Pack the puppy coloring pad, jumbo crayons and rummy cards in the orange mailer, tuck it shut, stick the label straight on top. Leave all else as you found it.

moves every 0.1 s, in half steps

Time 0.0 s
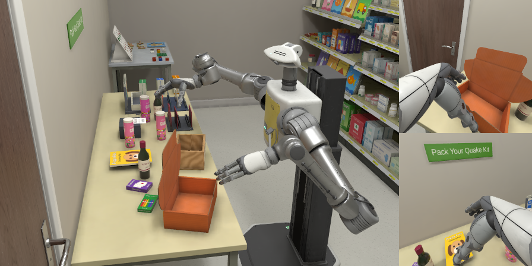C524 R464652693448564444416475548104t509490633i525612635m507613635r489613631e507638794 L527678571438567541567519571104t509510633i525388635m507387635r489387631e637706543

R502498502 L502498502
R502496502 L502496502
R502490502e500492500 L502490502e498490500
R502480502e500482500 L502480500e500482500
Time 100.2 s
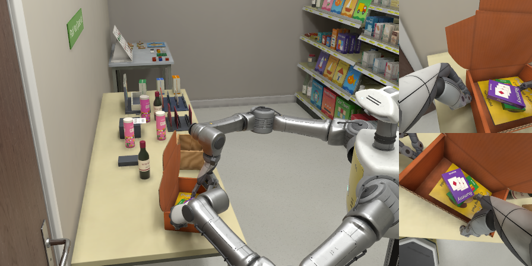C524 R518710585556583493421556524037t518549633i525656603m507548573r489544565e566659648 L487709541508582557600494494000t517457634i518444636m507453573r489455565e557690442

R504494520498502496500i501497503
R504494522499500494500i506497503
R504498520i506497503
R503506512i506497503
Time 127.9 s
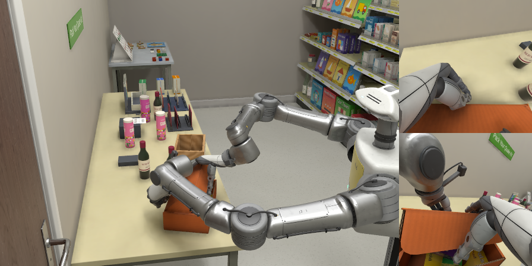C524 R497693577458590489425473560104t509491633i525612635m507612635r490616631e568645648 L467710577521581554594467513000t518454632i519442636m507453574r489455566e535673485

R497518508487518473500
R497518508488516475500r493490503
R499520508490512481500m499500500
R499520506489510487500t501506502r493491503
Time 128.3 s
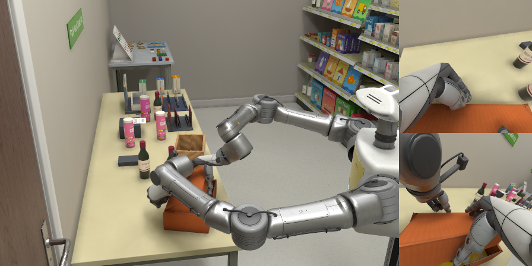C524 R496695577470595488428486568104t508488632i525612635m507613635r490612631e566646645 L467710577521581554594467513000t518454632i518442636m507453574r489455566e535673486

R502518504489508489500t501507502r493494502
R504518504489506489500t501508502
R504520504489502491500t501509502
R505522507489502491500r491492503
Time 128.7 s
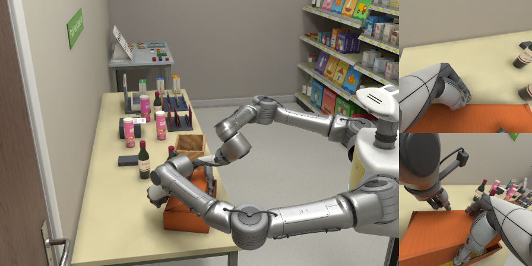C524 R497696577473595486428489569104t509489632i525612635m506613635r491615630e566647645 L467710577521581554594467513000t518454632i518441636m507453574r489455566e535673486

R505522507487502493500t501509502
R505520507487502491500r490490504 Lt500502500
R505522509485500488500t501510503r490489504
R505522509485500487500r490488504
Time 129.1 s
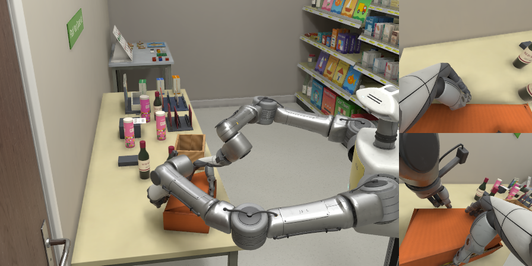C524 R498697577474595483426492567104t509489632i525612635m506614635r491616630e567648647 L467710577521581554594467514000t518454632i518441636m507453574r489455566e535673486

R505522511485500487500r490487504
R503522508485502487500m500497501
Rr489485504
Rr489485504
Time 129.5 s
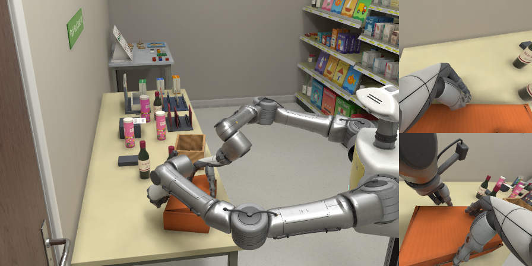C524 R499698577477595481425495566104t509489633i525612635m507614635r490616631e567649648 L467710577521581554594467514000t518454632i518442636m507453574r489455566e535673486

Rm500496501r489484504
hold
R501518508487502489500r489483504
R505518511485496487500
R507520513483492484500r490482504
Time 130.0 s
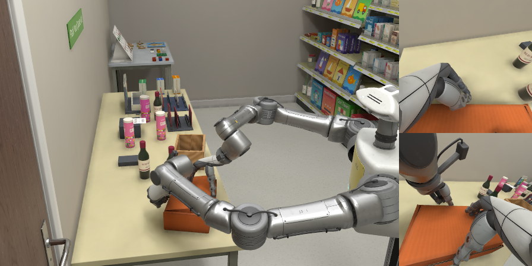C524 R499698577480595478422497562104t509490633i525612635m507612636r488615631e568649650 L467710577521581554594467513000t518454632i518442636m507453574r489455566e535673486

R507518515483490484500
R509514513483490484500m500501500
R511514509485490485500t499496499m500502499r494489502
R511518509485490485500t499492498
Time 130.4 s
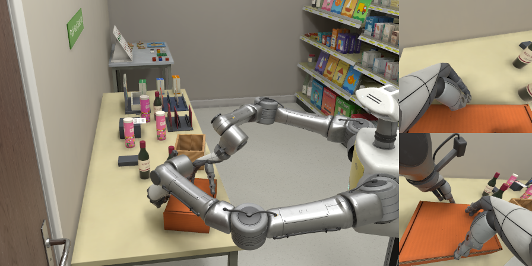C524 R500698579488595472417505555100t510496635i525612635m507612636r484608633e570651655 L467710577521581554594467513000t518455632i519442636m507453574r489455566e535673485

R509522509483488484500t499492498r495491501
R507526507485490485500r495493501
Rr496494502
Rr496494502
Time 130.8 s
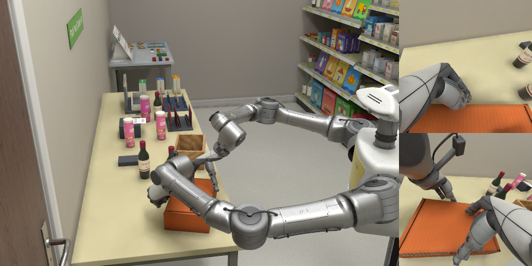C524 R501698580492595469414509550104t509490633i525612635m507613635r485608632e571653658 L467710577520581554594467513000t518454632i519442636m507453574r489455566e535673486

R506528499489502491500r496495502
Rr497496502
Rr497497502
R504520500r497497502 L498496504t499503501i500501500
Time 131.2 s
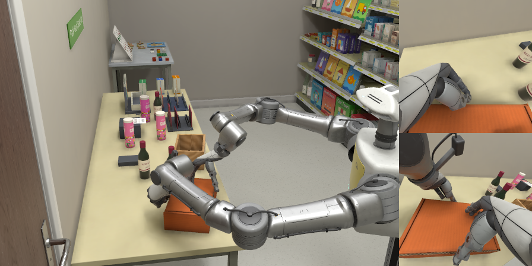C524 R502698580492595469414509550104t509490633i525612635m507613635r486609632e572653658 L467710577521581554594467513000t518455632i519442636m507453574r489455566e535673486

R504504498r498498502 L489488505t499507501i500496501m500500502r500501502
R502482500r498499502 L482470504t498511501i499491501m500500505r500501505
R502456500r499500501 L482446502t498510501i498490500m500500506r500501505
R504438498r502502500 L490428503t499506501
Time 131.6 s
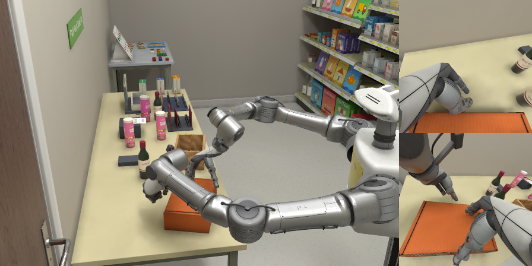C524 R501692580495594465414514550104t509490633i525612635m507613635r484609633e572651659 L463703578521581554593467513006t516466633i517434636m507453579r489456570e535669488

R506444499r504504498 L496422502i499498500e495470526
R506466501r504504498 L498434500t500499501e498476520
R502486500 L500454502e499478514
L500474502t500498500
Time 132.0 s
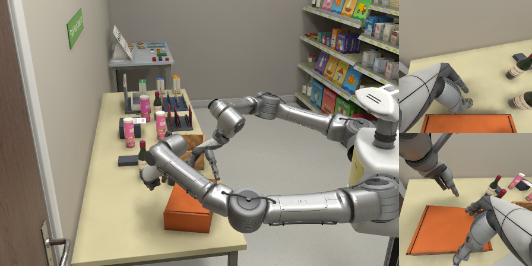C524 R502686580496593464415515550104t509490633i525612635m507613635r489613631e572647658 L462691578520581554594468513007t516466634i517433637m507453580r489456571e534663491

hold
Lt500499500
hold
Lt500499500
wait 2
B502496504
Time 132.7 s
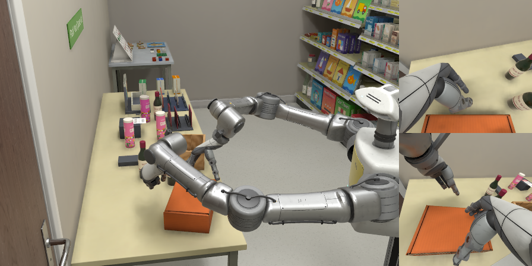C524 R502686580496593464415515550104t509490633i525612635m507613635r489613631e572647658 L462690578520581554594468513005t516464634i517433637m507453580r489456571e534662491

B505489510
B510480517
B514472523
B518464530
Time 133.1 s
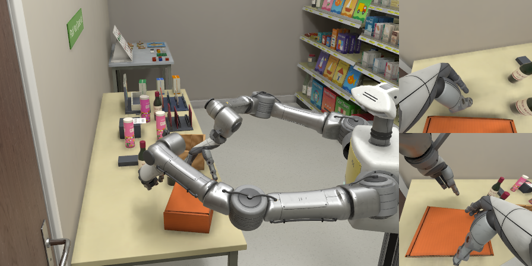C524 R499686580498593464412515546104t509490633i525612635m507613635r489613631e566647662 L459690577518581555593468518005t516464634i517433637m507453580r489456571e535662494

L502498502 B521457536
B525452541
B528447546
B530443550
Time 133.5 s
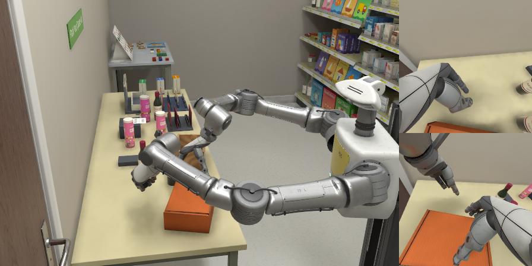C524 R491686582502593464408515535104t509490633i525612635m507613635r489613631e547647671 L452690574511581557590468528005t516464634i517433637m507453580r489456571e537662500

B532439553
B533437554
B534436555
B534436555
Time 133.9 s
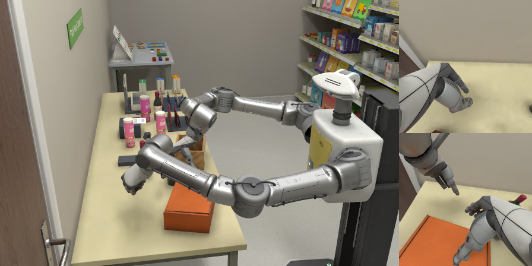C524 R480686583507593465403515520104t509490633i525612635m507613635r489613631e522647679 L442690568502581558585468542005t516464634i517433637m507453580r489456571e538662509

B533437554
B532439552
B530443550
B528447546
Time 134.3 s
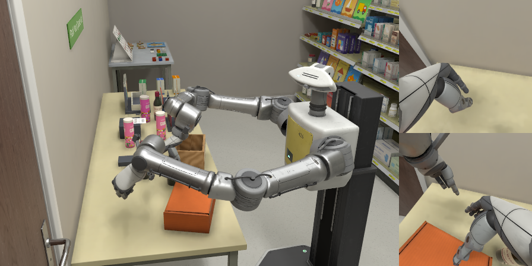C524 R469686582513593466401515505104t509490633i525612635m507613635r489613631e496647683 L434690562493582558577468555005t516464634i517433637m507453580r489456571e538662517

B525452542
B521458536
B517464530
B514472524
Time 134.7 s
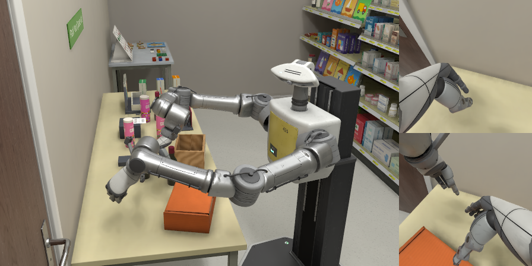C524 R461687580516593468401516495104t509490633i525612635m507613635r489613631e477647684 L429690557487581557571468563005t516464634i517433637m507453580r489456571e537662523

B510480517
B506489510
hold
hold
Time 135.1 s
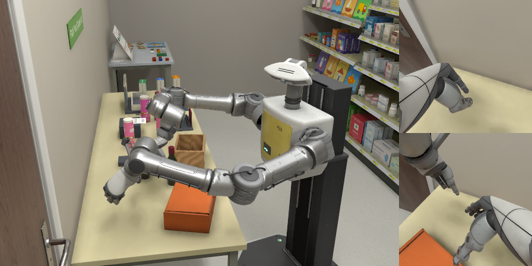C524 R459687579518593468402515491104t509490633i525612635m507613635r489613631e471647683 L427690554485582556569468565005t516464634i517433637m507453580r489456571e536662525

hold
hold
hold
hold
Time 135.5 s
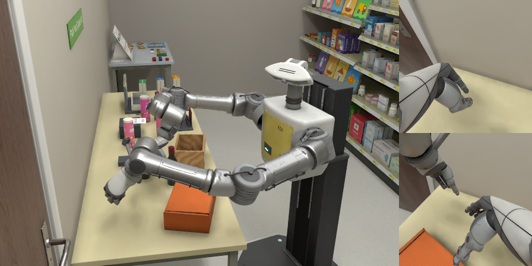C524 R459686579517593468402515491104t509490633i525612635m507613635r489613631e471647683 L427690554485581556569468565005t516464634i517433637m507453580r489456571e536662525

hold
hold
hold
Ri498500500m499487500r500495501
Ri495500500m498459490r499470498
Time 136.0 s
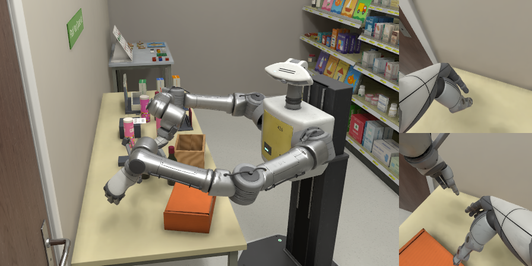C524 R459686579517593468402515491103t509490633i524613635m506605635r489610632e471647683 L427690554485581556569468565005t516464634i517433637m507453580r489456571e536662525

Ri493500500m499440465r499437474
Ri493500500m501451448r500438447
Rm502475457r503465447
Rm501494478r502491468
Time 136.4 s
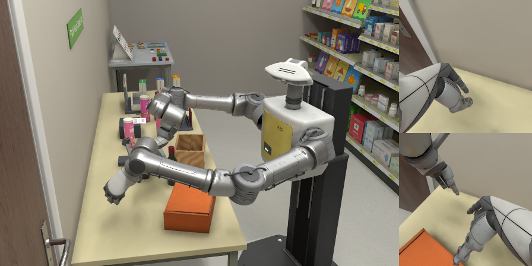C524 R459686579517593468402515491073t509490633i516612634m507547584r489544580e471647683 L427690554485581556569468565005t516464634i517433637m507453580r489456571e536662525

hold
Rm500500498r500500494
R499494506500502498500t501504501i500497501r500500496
R493484513498506496500t501508501i500493501
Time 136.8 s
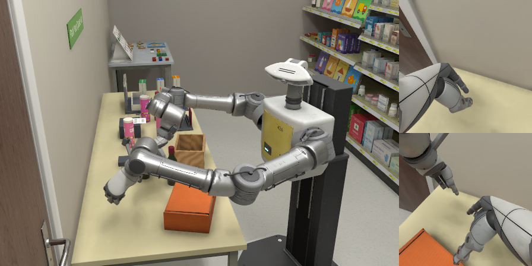C524 R459686579518593468402516492070t509492634i516609635m507547580r489543572e471647684 L427690554485581556569468565005t516464634i517433637m507453580r489456571e536662525

R481470526495512491500t502510501i500490501
R470454543493520485500t502511500i500490500
R461442554492526481500t502509499i500490499
R456434560490528477500t502509500i500490500
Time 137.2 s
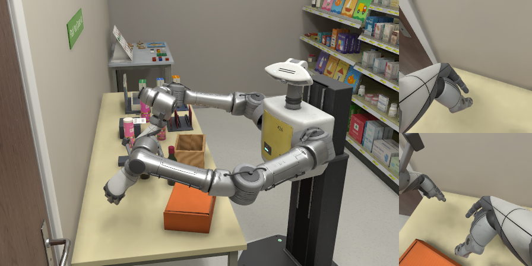C524 R452676588522589460404527506049t511506634i516595635m507547580r489543572e471644690 L427690554485581556569468565005t516464634i517433637m507453580r489456571e536662525

R454432564490528477500t502509500i500490500
R454432564490530477500t502510500i500490500
R456436564490530477500t502510500i500489500
R457444566490530477500t502510500i500489500
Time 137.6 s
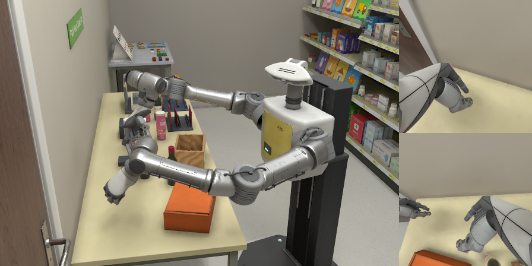C524 R442662601527581448413544523032t513517634i516583636m507547580r489543572e472641699 L427690554485581556569468565005t516464634i517433637m507453580r489456571e536662525

R459452570492530479500t501508500i500495500
R461460575492532479500t501507500i500495500
R462466577492532479500t499498500i500496499
R462476579492532479500t500502499i501490498m500500498r500500498
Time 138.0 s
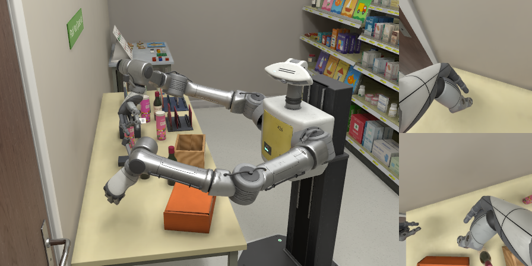C524 R434654616526573437428558538023t514522634i517576635m507547580r489543572e473639708 L427690554485581556569468565005t516464634i517433637m507453580r489456571e536662525

R464484581492532479500t500500501i500498500m500500501r501500500
R468490585492532479500t501504500m500500501r501500500
R469496587494532479500t500501500i499502501m500500501r500500501
R471500590494532479500t500507499i500494499m500500499r499500499
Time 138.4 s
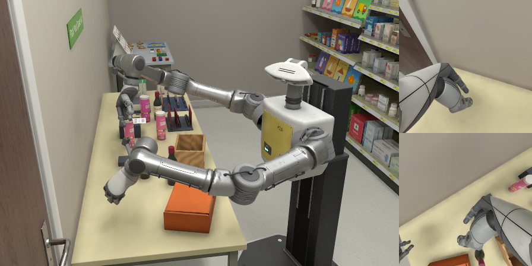C524 R426652634521566427449570549020t514525634i517575636m507547580r490543571e475640718 L427690554485581556569468565005t516464634i517433637m507453580r489456571e536662525

R473500590494532481500t500502500i499500500m500501500r499500500
R475500592494532481500i500501500
R479498594494534481500m500500501
R483500597494534481500t500499500
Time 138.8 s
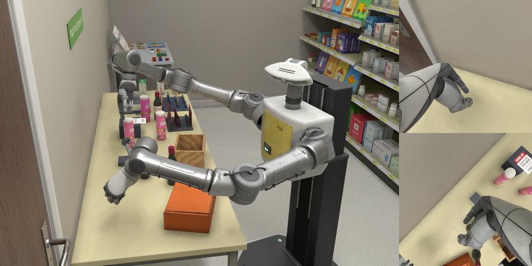C524 R420652653510559420472579555018t515527634i517574635m507547580r489543571e478641730 L427690554485581556569468565005t516464634i517433637m507453580r489456571e536662525

R484498601496534482500
R488500603496534482500
R492498604496534482500
R494500606496534482500
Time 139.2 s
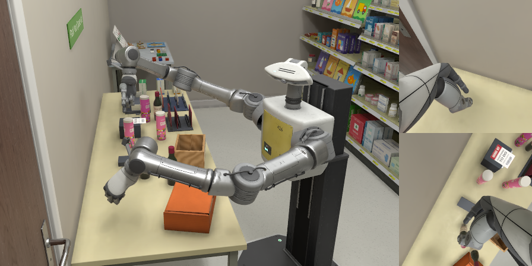C524 R417652675498555417497583556018t515527634i517574635m507547581r489543571e483642741 L427690554485581556569468565005t516464634i517433637m507453580r489456571e536662525

R496498606496534483500
R502498607498534484500
R505498609498534484500
R507498609497536486500
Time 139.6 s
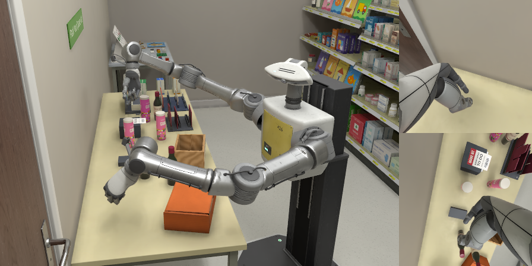C524 R416652698483554418521584551018t515527634i517574635m507547581r489543571e490642752 L427690554485581556569468565005t516464634i517433637m507453580r489456571e536662525

R509498609497536486500
R513498610497536486500
R517504610499536486500
R522512609499536486500
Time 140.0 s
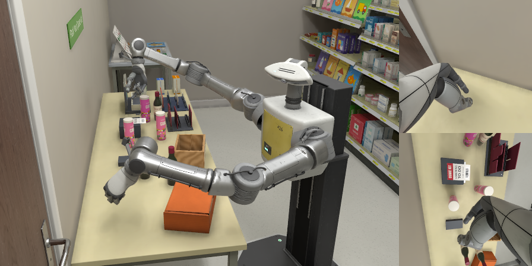C524 R418653722468555423542581541018t515527634i517574635m507547581r489543571e499641761 L427690554485581556569468565005t516464634i517433637m507453580r489456571e536662525

R524524603499534488500
R525538599499534488500
R525552591501532488500
R526564583501530490500
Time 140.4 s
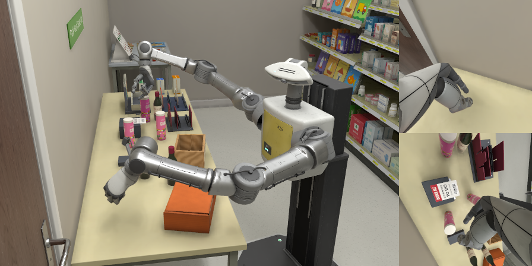C524 R422663742455558432557577528018t515527634i517574635m507547581r489543571e509641770 L427690555485581556569468565005t516464634i517433637m507453580r489456571e536662525

R527574575501528492500
R527580571501526492500
R526582567501526492500
R524578563501524494500
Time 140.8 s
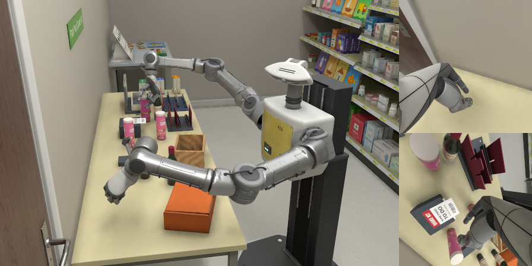C524 R426680758446561442566574516018t515527634i517574635m507547581r489543571e521640777 L427690555485581556569468565005t516464634i517433637m507453580r489456571e536662525

R523568554501520494500
R520550542500516496500
R514530525500510498500
R507512509502504498500
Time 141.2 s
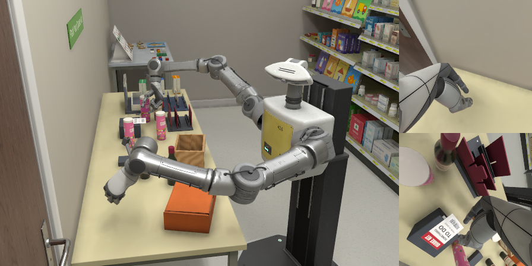C524 R429690766442562447569572509018t515527634i517574635m507547581r489543571e526637779 L427690555485581556569468565005t516464634i517433637m507453580r489456571e536662525

hold
hold
hold
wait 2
R504496496
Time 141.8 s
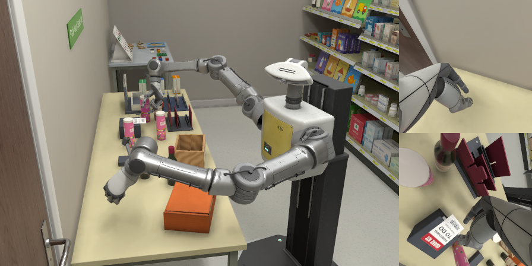C524 R429690766442563448569572510018t515527634i517574635m507547581r489543571e526638779 L427690555485582556569468565005t516464634i517433637m507453580r489456571e536662525

R506496497
hold
R504498498
hold
hold
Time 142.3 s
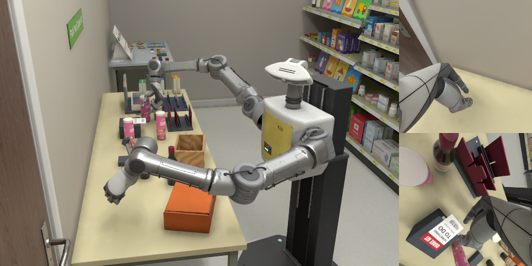C524 R429690765442563448569572510018t515527634i517574635m507547581r489543571e526637779 L427690554485582556569468565005t516464634i517433637m507453580r489456571e536662525

R504506496
R505520494
R505532492
R505540490
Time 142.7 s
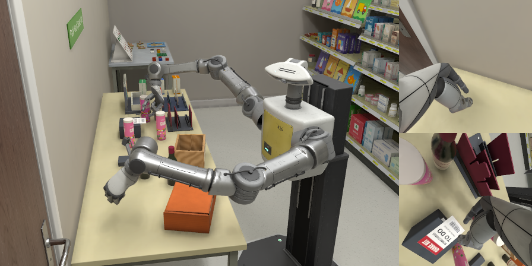C524 R430695764442563448569572510018t515527634i517574635m507547581r489543571e527638780 L427690554485582556569468565005t516464634i517433637m507453580r489456571e536662525

R505542490
R505540488
R497528492
R489516493
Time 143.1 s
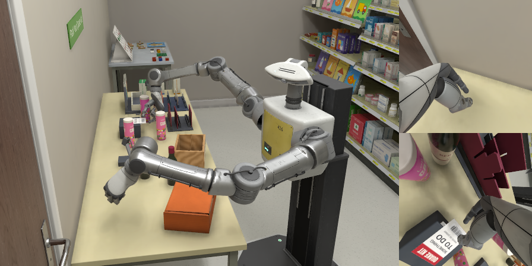C524 R429703762442563448569572510018t515527634i517574635m507547581r489543571e526639780 L427690554485582556569468565005t516464634i517433637m507453580r489456571e536662525

R484506494
R484500494
R490496497500498502500
hold
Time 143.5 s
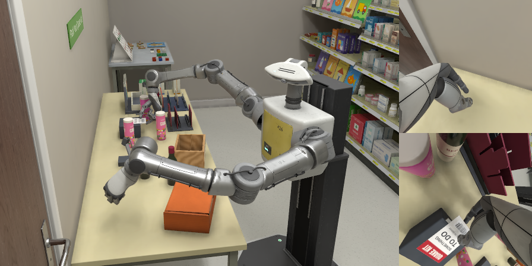C524 R426703762442562447569572510018t515527634i517574635m507547581r489543571e523643779 L427690554485582556569468565005t516464634i517433637m507453580r489456571e536662525

R502496498500500500500
hold
hold
hold
Rt501504500i500496500
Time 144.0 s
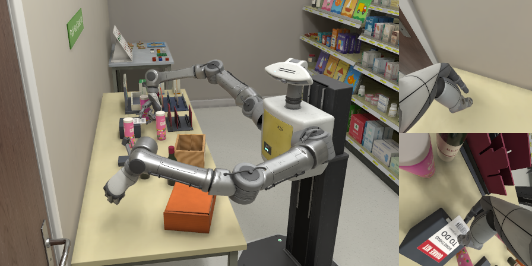C524 R426703762442563447569572510018t515527634i517574635m507547581r489543571e522643779 L427690554485582556569468565005t516464634i517433637m507453580r489456571e536662525

Rt501505500i500495500
hold
Rt501504500i500495500
Ri500495500
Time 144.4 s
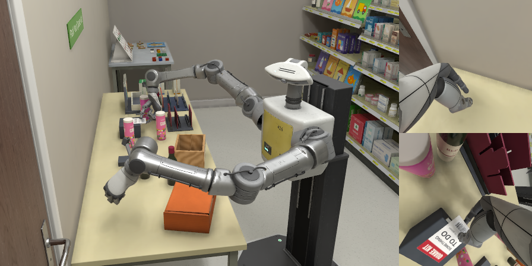C524 R426703762442563447569572510009t516532634i517568636m507547580r489543571e522643779 L427690554485582556569468565005t516464634i517433637m507453580r489456571e536662525

Rt500503500i500495500
Rt500503500i500495500
Rt500503500i500495500
Rt501504500i501495500
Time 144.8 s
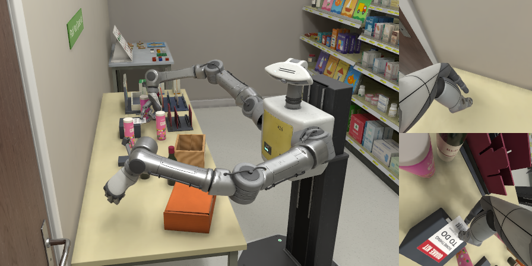C524 R426703762442563447569572510003t516536634i517562636m507547580r489543571e522643779 L427690554485582556569468565005t516464634i517433637m507453580r489456571e536662525

Ri501494500
Rt501504500i501494500
Ri500495500
Rt500503500
